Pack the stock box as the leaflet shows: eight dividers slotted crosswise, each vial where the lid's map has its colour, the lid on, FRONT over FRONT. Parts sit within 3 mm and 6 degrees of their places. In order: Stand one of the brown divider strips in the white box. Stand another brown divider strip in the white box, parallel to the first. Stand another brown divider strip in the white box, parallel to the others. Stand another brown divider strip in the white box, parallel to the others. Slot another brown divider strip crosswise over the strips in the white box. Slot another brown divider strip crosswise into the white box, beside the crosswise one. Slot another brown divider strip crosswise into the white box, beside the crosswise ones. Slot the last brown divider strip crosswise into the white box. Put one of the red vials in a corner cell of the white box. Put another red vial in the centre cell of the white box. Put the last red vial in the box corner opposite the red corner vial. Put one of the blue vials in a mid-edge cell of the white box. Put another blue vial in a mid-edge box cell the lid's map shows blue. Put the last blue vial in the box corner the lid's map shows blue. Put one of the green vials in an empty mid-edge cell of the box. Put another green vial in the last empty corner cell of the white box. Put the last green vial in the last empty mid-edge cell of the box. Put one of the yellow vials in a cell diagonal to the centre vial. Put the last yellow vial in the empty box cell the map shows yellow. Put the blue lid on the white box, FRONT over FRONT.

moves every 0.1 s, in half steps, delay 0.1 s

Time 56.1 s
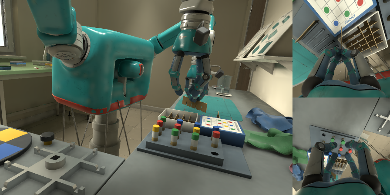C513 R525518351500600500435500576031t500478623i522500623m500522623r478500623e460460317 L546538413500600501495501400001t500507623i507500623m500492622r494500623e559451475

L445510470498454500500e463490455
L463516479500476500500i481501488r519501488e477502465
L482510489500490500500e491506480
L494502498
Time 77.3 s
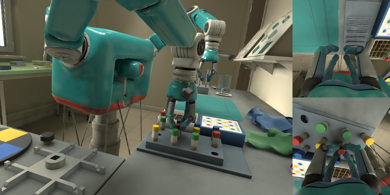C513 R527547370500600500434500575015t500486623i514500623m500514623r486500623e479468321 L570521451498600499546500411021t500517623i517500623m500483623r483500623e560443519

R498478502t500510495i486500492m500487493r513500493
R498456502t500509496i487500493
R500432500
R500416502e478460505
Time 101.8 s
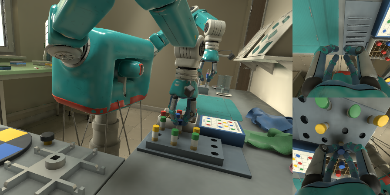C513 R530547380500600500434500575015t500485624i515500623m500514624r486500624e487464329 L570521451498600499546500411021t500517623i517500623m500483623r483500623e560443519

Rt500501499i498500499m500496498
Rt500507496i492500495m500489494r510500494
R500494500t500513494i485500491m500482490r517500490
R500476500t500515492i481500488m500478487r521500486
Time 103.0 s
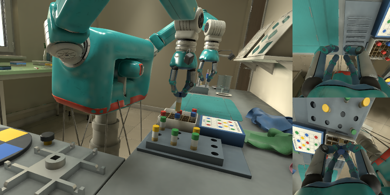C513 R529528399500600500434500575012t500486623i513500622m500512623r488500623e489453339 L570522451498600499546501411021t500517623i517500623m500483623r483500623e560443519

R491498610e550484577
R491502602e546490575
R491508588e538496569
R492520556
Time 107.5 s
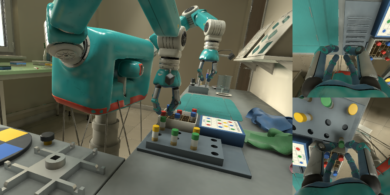C513 R518542385500600500434500575031t500478623i522500623m500522624r478500623e482457329 L570521451498600499546500411021t500517623i517500623m500483623r483500623e560443519

R498498500
hold
R500500500t500505500i496500500m500495500r505500500
R500510500t500506500i495500500m500494500
R500520500t500506500m500494500r506500500
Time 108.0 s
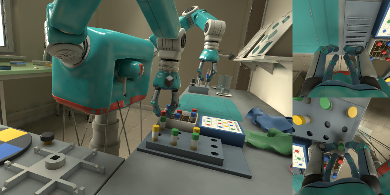C513 R518544384500600500434500575022t500483623i519500623m500518624r481500623e483458329 L570521451498600499546500411021t500517623i517500623m500483623r483500623e560443519

R500520502t500506500i495500500m500493499r506500500
R500514502t500506500i495500500m500493499r506500500
Rt500506500i495500500m500494500r506500500
Rt500500499i497500500m500499499r506500499
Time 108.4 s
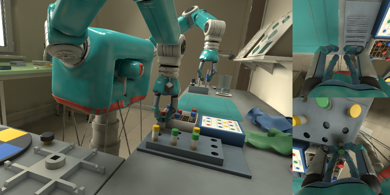C513 R518547384500600500434500575014t500487625i515500624m500515625r486500624e484460329 L570521451498600499546500411021t500517623i517500623m500483623r483500623e560443519

R498500500t500505497i494500497m500493496r506500497
Rt500511494i487500493m500485492r513500492
Rt500515492i481500488m500479488r519500488
R498496500t500515492i480500488m500479488r519500488
R498478500r518500489
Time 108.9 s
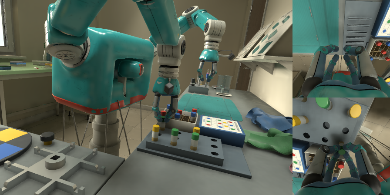C513 R518547384500600500434500575012t500488623i514500623m500514623r488500623e484460329 L570521451498600499546500411021t500517623i517500623m500483623r483500623e560443519

R500456500
R500430502502500500500e472468501
R500416504e468462503
R501428518e484466514
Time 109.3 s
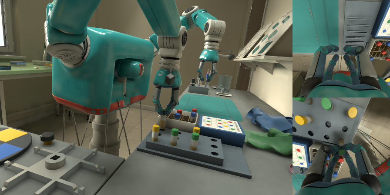C513 R518537384500600501434499575012t500488623i514500623m500514623r488500623e479453329 L570521451498600499546500411021t500517623i517500623m500483623r483500623e560443519

R507450538
R514474568
R519492591
R517504593e564490574
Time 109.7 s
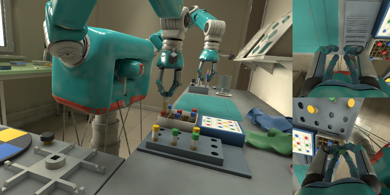C513 R520528395500600501434499575012t500488623i514500623m500514623r488500623e486450338 L570521451498600499546501411021t500517623i517500623m500483623r483500623e560443519

R516510580
R509520548
R501528520
R498520502
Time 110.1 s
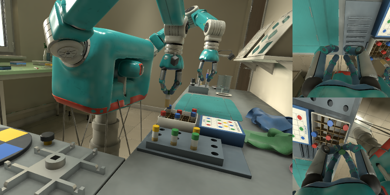C513 R523532409499600501434499575012t500488623i514500623m500514623r488500623e495450348 L570521451498600499546500411021t500517623i517500623m500483623r483500623e560443519

R498506500500500500500
hold
Rt500513493i480501489m501479488r517501490
R498500500i480501489m501479488r517501490
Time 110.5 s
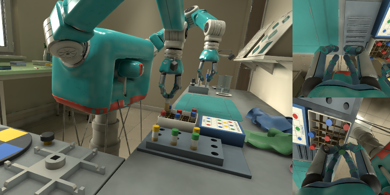C513 R523534409499600501434499575012t500488623i514500623m500514623r488500623e495451348 L570521451498600499546500411021t500517623i517500623m500483623r483500623e560443519

R500506502498500502500i480501488m501479487r517501489
R502514504494500504500i480501488m501479487r517501490
R502522502i480501488m501479488r517501490
R500528500i480501488m501479488r517501490e512510508
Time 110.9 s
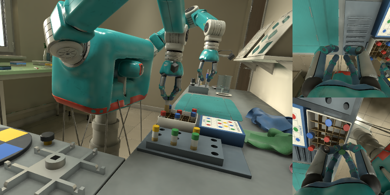C513 R524537409498600498434500575012t500488623i514500623m500514623r488500623e498452350 L570521451498600499546500411021t500517623i517500623m500483623r483500623e560443519

R498534500i480501488m501479488r517501490e512512506
R498536502i480501488m502479488r517502490e516518506
R498532502i480502488m502479488r517502490e514516504
R498524500i480502488m502479488r517502490e510512504
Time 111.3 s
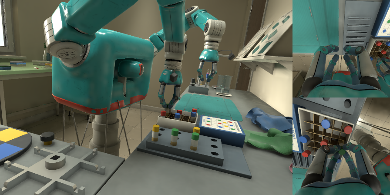C513 R524545409498600498434500575012t500488623i514500623m500514623r488500623e501455352 L570521451498600499546500411021t500517623i517500623m500483623r483500623e560443519

R498514500i480502488m502479488r517502491e506508502
Ri480502488m502479488r517502491e502502502
Ri480502488m502479488r517502490
Ri480502488m502479488r517502490
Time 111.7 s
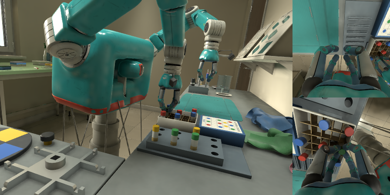C513 R523547409498600498434500575012t500488623i514500623m500514623r488500623e501456352 L570521451498600499546500411021t500517623i517500623m500483623r483500623e560443519

Rt500510495i484501492m502484492r513501493
R498500502t500503499i494501498m501494498r505501498
Rt500499500i501500500m500501500r499500500
Rt500498500i502500500m500502500r498500500
Rt500497499i503500499m500503499r497500499
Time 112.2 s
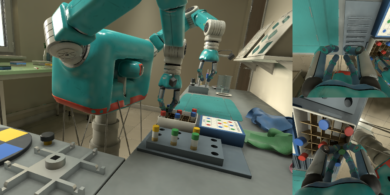C513 R523547409498600498434500575016t500486624i516500623m500516624r486500623e501456352 L570521451498600499546500411021t500517623i517500623m500483623r483500623e560443519

Rt500496500i504500500m500504500r496500500
Rt500492500i508500500m500508500r492500500
R498496500i505500500m500505500
R498490500
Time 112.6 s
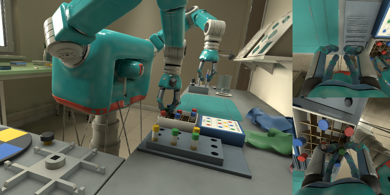C513 R523547409498600498434500575030t500479623i522500623m500522623r480500623e501456352 L570521451498600499546500411021t500517623i517500623m500483623r483500623e560443519

R500472500
R500456496
R499458470
R498470436
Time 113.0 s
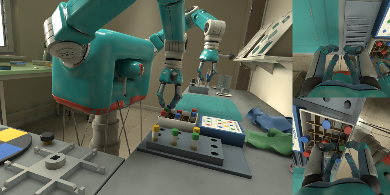C513 R524539405498600498434500575031t500478623i522500623m500522623r478500623e497453349 L570521451498600499546500411021t500517623i517500623m500483623r483500623e560443519

R497486408502500500500e446500426
R499496394e438508422
R497500388502500498500e432518422
R497502386e428520428
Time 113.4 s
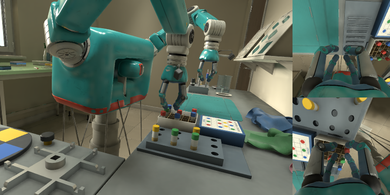C513 R523539385499600500434499575031t500478623i522500623m500522623r478500623e484455332 L570522451498600499546500411021t500517623i517500623m500483623r483500623e560443519

R497504386e430520438
R499506394500500498500e435522448
R498512420e455520465
R497518450
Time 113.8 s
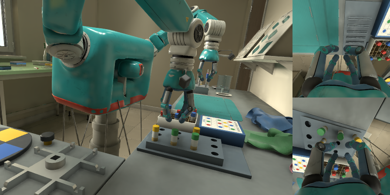C513 R523541363500600501434499575031t500478623i522500623m500522623r478500623e471460321 L570521451498600499546500411021t500517623i517500623m500483623r483500623e560443519

R499512478
hold
R500498502500500500500
hold
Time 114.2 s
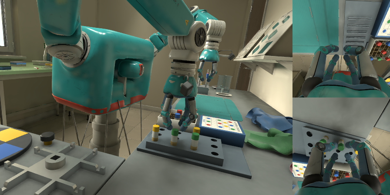C513 R523543360500600500434499575031t500478623i522500623m500522623r478500623e470461320 L570521451498600499546500411021t500517623i517500623m500483623r483500623e560443519

R500500502t500505500i496500500m500496500r504500500
R500510502i495500500m500495500
R500520502t500506500m500495500r505500500
R500518502t500506500i495500500m500495500r505500500
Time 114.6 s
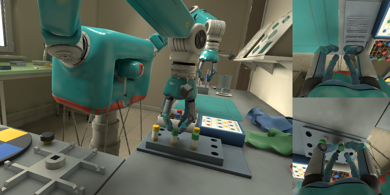C513 R524545360499600500434499575022t500483623i519500623m500518623r482500623e471462320 L570521451498600499546500411021t500517623i517500623m500483623r483500623e560443519

R500512502t500505500i495500500m500495500r505500500
R498506502t500506500i495500500m500495500r505500500
Rt500501500i495500500m500499500r505500500
Ri500500499r505500500
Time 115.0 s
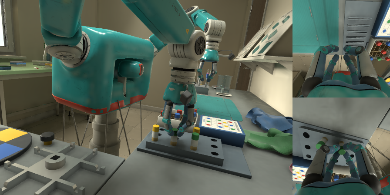C513 R524547361500600500434499575015t500487624i515500624m500515624r486500624e472463320 L570521451498600499546500411021t500517623i517500623m500483623r483500623e560443519

Rt500505498i495500498m500494498r504500498
Rt500511495i487500493m500486493r511500493
R498496500t500515492i480500489m500479489r517500489
R498480500t500511494i484500492m500484492r513500493
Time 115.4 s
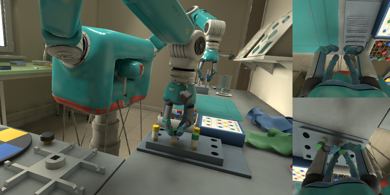C513 R524547360499600500434499575012t500489623i514500623m500514623r489500622e472463320 L570522451498600499546500411021t500517623i517500623m500483623r483500623e560443519

R500458500r512500494
R502436504
R506424512e488464514
R521440537
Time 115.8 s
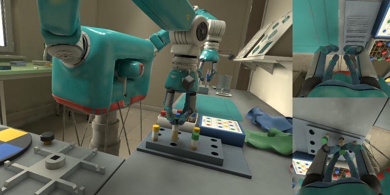C513 R524536361500600500434499575012t500489623i514500623m500515624r489500623e469458321 L570521451498600499546500411021t500517623i517500623m500483623r483500623e560443519

R536466563
R548488577
R552496584e576492556
R550498585e574494562
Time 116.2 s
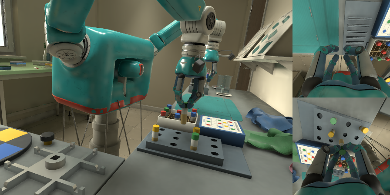C513 R534532377499600500434499575012t500489623i514500623m500515624r489500623e482455331 L570522451498600499546501411021t500517623i517500623m500483623r483500623e560443519

R546498579t500510495m501484492e564500560
R534506557e547506543
R521512535m501484492
R510508516m501484491
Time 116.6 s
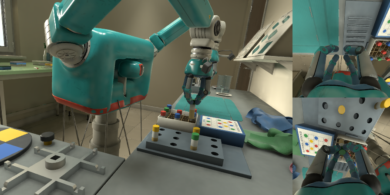C513 R542534390499600500434499575012t500489623i514500623m500514624r489500623e493456341 L570521451498600499546500411021t500517623i517500623m500483623r483500623e560443519

Ri485501492m501484491
Ri485501492m501484491
Ri485501492m501484492r511501494
Ri485501492m502484492r511501494
Ri485501492m502484492r511501494
R498502500i485501492m502484492r511501494
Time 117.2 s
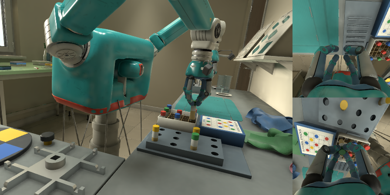C513 R542534390499600500434499575012t500489623i514500623m500514623r488500623e494456341 L570521451498600499546500411021t500517623i517500623m500483623r483500623e560443519

R500508500498500504500i485501492m502484492r511501494
R500518502498500506500i485501492m502484492r511501494
R500524502i485501492m502484492r511501494
R500530500i485501492m502484491r511501494
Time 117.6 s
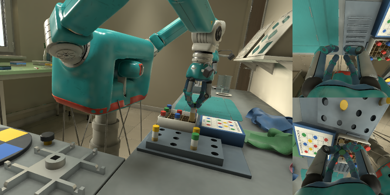C513 R542538390497600500434498575012t500489623i514500623m500514623r488500623e496459342 L570522451498600499546500411021t500517623i517500623m500483623r483500623e560443519

R498536500i485501492m502484491r511501494
R498536502i485501492m502484492r511501494
R498530502i484501492m502484492r511501494e510510506
R498520500i484501492m502484492r511501494
